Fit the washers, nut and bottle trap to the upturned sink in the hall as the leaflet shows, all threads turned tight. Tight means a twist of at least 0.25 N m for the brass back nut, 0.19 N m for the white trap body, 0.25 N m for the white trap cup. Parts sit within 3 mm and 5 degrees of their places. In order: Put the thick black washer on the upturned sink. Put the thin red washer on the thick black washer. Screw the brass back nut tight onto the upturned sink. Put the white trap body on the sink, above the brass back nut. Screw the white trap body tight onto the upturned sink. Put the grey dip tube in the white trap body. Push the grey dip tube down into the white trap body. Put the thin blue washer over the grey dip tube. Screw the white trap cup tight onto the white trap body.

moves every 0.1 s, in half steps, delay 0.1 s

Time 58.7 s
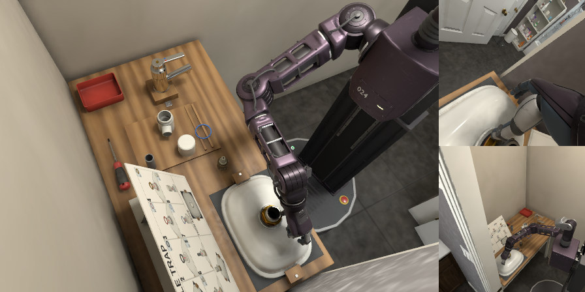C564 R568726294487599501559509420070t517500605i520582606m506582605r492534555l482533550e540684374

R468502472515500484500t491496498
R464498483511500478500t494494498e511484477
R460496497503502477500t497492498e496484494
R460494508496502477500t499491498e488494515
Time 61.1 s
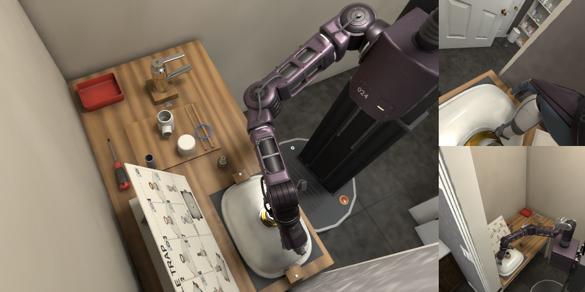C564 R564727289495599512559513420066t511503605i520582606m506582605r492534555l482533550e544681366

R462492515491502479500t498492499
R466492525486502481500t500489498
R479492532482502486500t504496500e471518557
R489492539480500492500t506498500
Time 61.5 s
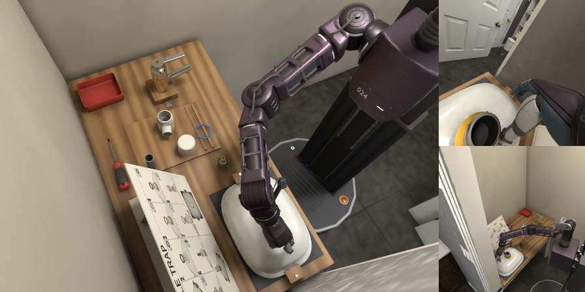C564 R557726290510599508560501420072t506498604i520582606m506582605r492534555l482533550e542683370

R503494542478502500500t508497500
R513496544478502506500t511493499
R529500540482502512500t514492500
R538500528484502517500t511498500
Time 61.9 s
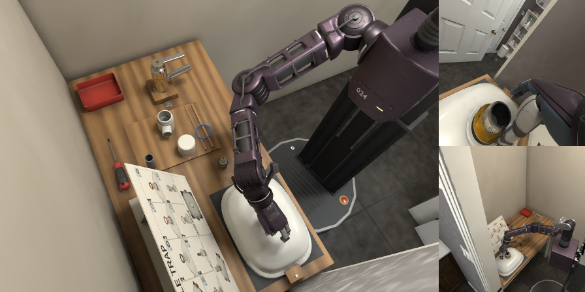C564 R556725297511599493559488420074t507495604i520582606m506582605r492534555l482533550e537687383

R545502511492502520500t511501501
R544504498497502523500t502503501
R540506486506502522500t497504501
R537508478512502520500t495507502
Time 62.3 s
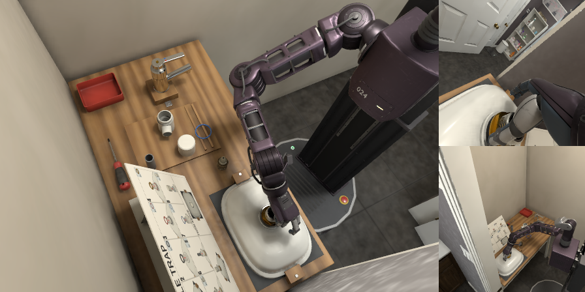C564 R563725301497599487560491420079t518490603i520582606m506582605r492534555l482533550e535688388

R528508468517502516500t495506501
R517508462522500509500t494506501
R504506458523500503500
R491504458523500496500t490509501
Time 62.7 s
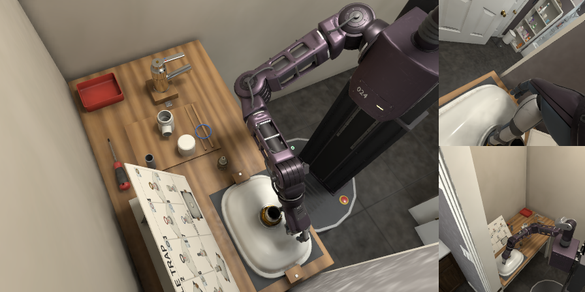C564 R568727296487599498559506419078t519492604i520582606m506582605r492534555l482533550e539686377

R479502460519500490500t489511502
R469500464515500484500t485513502
R464498473509498482500
R464498482504498484500t477511502
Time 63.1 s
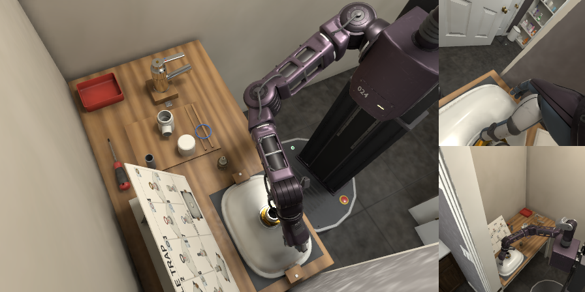C564 R566727290493599511558513420075t530494603i520582606m506582605r492534555l482533550e544683367

R460498493497498486500t480499499
R458494498490498483500t495495499
R460490510485500488500t503493500
R466492525483498493500t506493500
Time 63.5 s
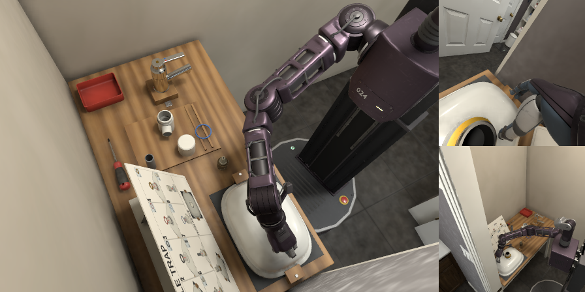C564 R558727287504599511560506420066t506504605i520582606m506582605r492534555l482533550e545683366

R477494536487480499500t505496500e474500539
R490500537493458502500e481478514
R501500535496442505500e487462499
R510500539495438507500e486460497
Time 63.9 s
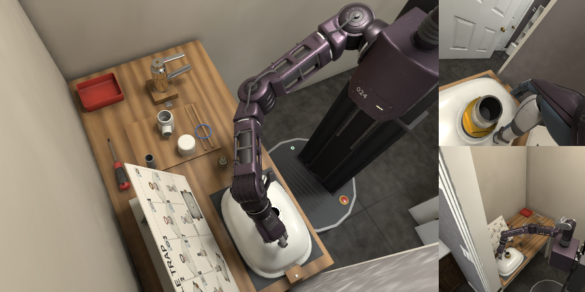C564 R553726293506600503570498428073t512497605i520582606m506582605r492534555l482533550e540682372

R515498543495438507500e487460501
R517498543493440506500e487460501
R512498530497458503500e493472502
R507500516499480502500e496486499
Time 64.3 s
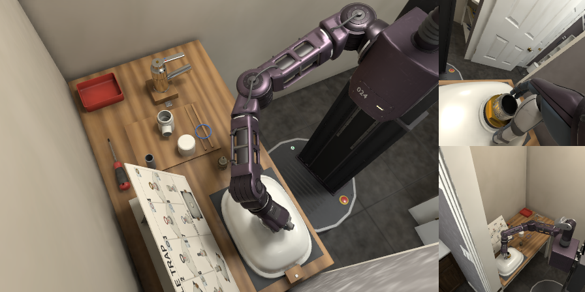C564 R555726301501600500593499463073t513497605i520582606m506582605r492534555l482533550e538675372

hold
R503498499500500500500
hold
Rt500504500i500496500m500495500
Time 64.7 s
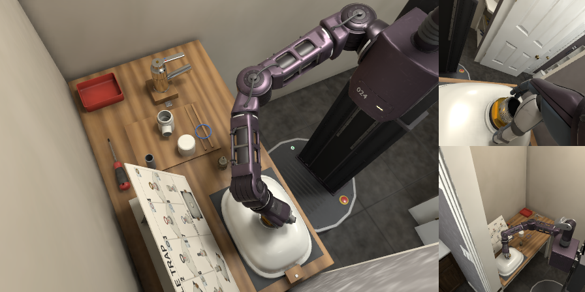C564 R555726303500600500596500472073t513497605i520582606m506582605r492534555l482533550e537673372

hold
Ri500496500m500495500
Rt500503500i500496500m500495500
Rt500503500m500495500
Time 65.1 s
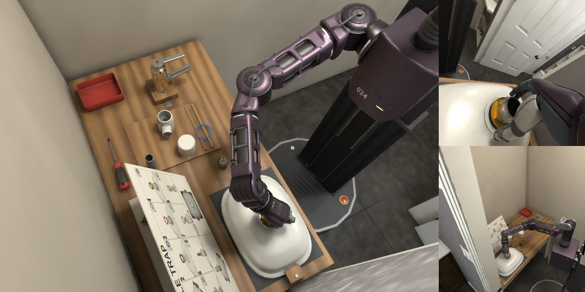C564 R555726303500600499596499471064t513501605i520578606m505577605r492534555l482533550e537673372

Rt500503500i500496500m500495500
Rt500503500i500496500m500495500
Rt500503500m500495500
Rt500503500i500496500m500495500
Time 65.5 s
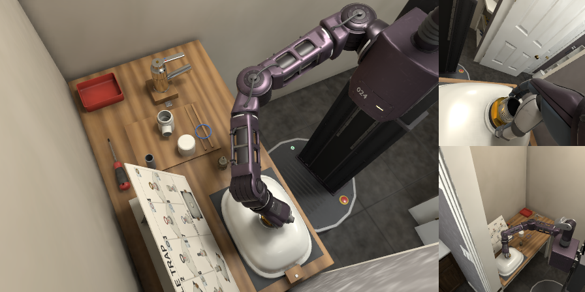C564 R555726303500600499596499471055t513504605i519573606m505571605r492534555l482533550e537673372

Rt500503500i500496500m500495500
Rt500503500i500496500m499500500
Rt500504500i500496500m500501500
R502500501t500504500i500495500
Rt500504500i501500500
Ri500498500m500498500
Rt501515498i499492499m500492498r500500498l500500499
Rt502525495i499486498m500487497l501500498
Rt502529493i499484497m499485496r500500497
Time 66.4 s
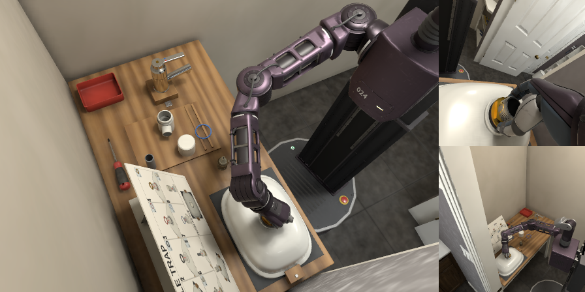C564 R555726303500600499596499471043t513511605i520567606m505567605r492534554l482533549e537673372

R504498501500506500500t502530492i499482497m499484496l501501498
R504498501500522500500r500500498l501500498
R503500499500540500500t503530492r500500498l500500498
R503500499500554500500t505531492r500500498l500500498
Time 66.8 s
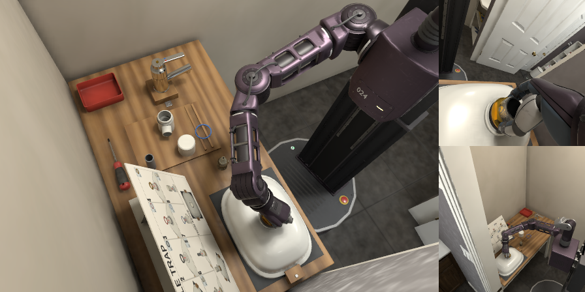C564 R556726303500600500593500463042t510511605i520565606m505567605r492534552l483533547e536673373

R501500498500564500500
R499500497500568500500t511531491i497485496m498483495r500500498l500500498e476480544
R499500497500568500500t515531492r500500498
R497498497499560502500t518531492m498481495r500501498l500501498
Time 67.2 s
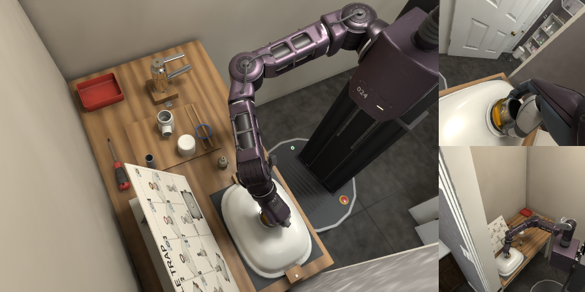C564 R556726303500600500570500429041t503512604i521563605m507568605r492534549l482533545e532672382

R497498497499546502500
R497500497500528500500t521532491i497488497m497480494
Rt521532491i496484497m499484495r500501499l500501499
hold
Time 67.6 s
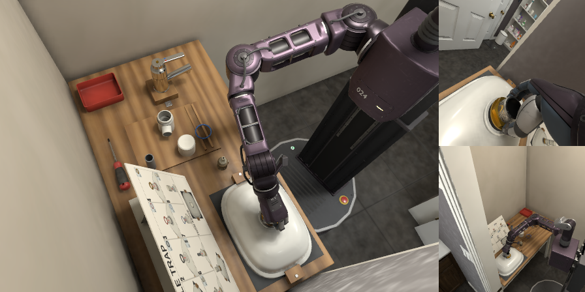C564 R555726302500600500550499414039t504513604i522565605m505564605r492535548l482534543e530668385

R506498502t522531491i496482496m500487496
Rt518527494i496484497m500488497
Rt509511499i498493499m500495499
R506498502t500499500i500501500m500501500
R506496502t500497500i500503500m500502500
R504492501t501496500i500505500m500504500
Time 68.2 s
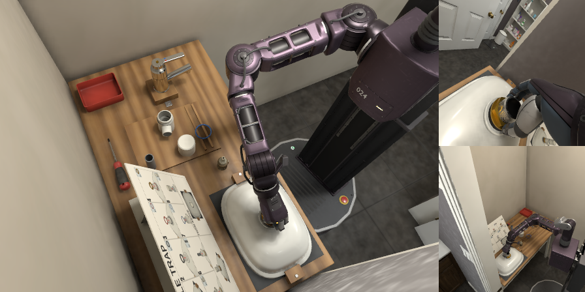C564 R555726303500600500550499413042t503512603i522566605m505566605r492535547l482535542e530668385

R501478503t505486500i499514500m500513500r500500502l500499501
R496462505499506502500t507485500m501518499r500499503l500498504
R472448521499520502500t507491500i498508499m501510499r500498504l500499503
R445446541500538500500i499502500m500502500r500499505l501499505
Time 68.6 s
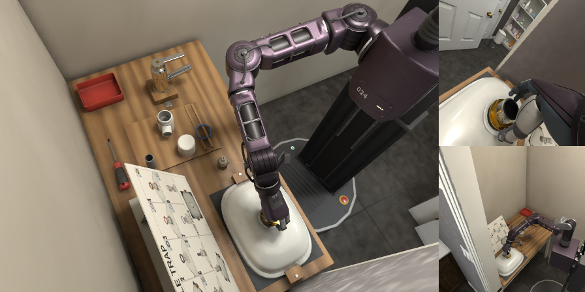C564 R555722303500600500548500412067t507499604i522579606m505579606r492535549l482534544e529666386

R416458566500556500500t502501501i499500500m500498500e477460590
R397476582500572500500r500501503l500500503e481468607
R388488591500580500500t501501500r500500502e489480610
R387494595501582498500t501501500l500500501e497494604
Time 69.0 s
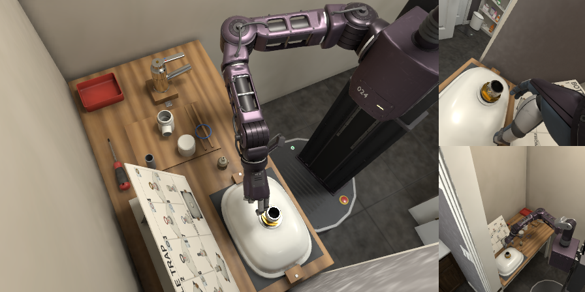C564 R540714315499600499515499401071t512497604i520581605m505581605r492534554l482533549e525658402

R386498597500582500500e504498594
R388502598502584501500
R390508603502586501500
R395510602500586500500
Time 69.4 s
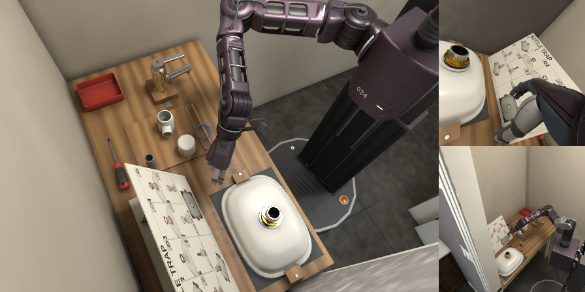C564 R517714334500600500459499409070t512498604i520581605m505581605r492534555l482533550e525658422

R397516608500586500500
R400522611502586501500e513508544
R407528614502586501500e511504537
R412534613502586501500
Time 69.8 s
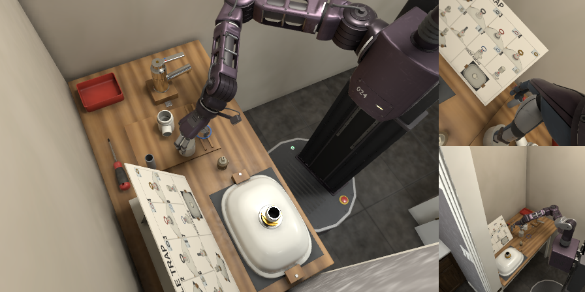C564 R496717355500600500416500446070t512498604i520581605m505581605r492534555l482533550e528660434

R420536608502582501500
R429536599502574501500
R445534579500560500500
R456534562500548500500
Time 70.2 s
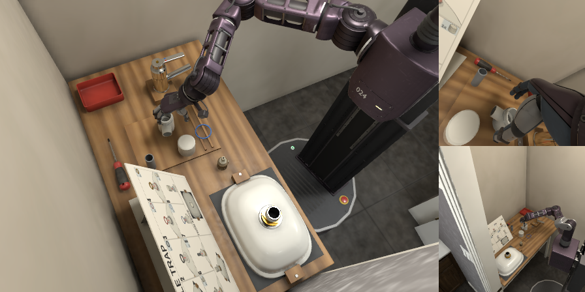C564 R479723377500600500400500498070t512498604i520581605m505581605r492534555l482533550e529662438

R474532539502530501500
R488530519502514501500
R499520504
R502510501500502500500
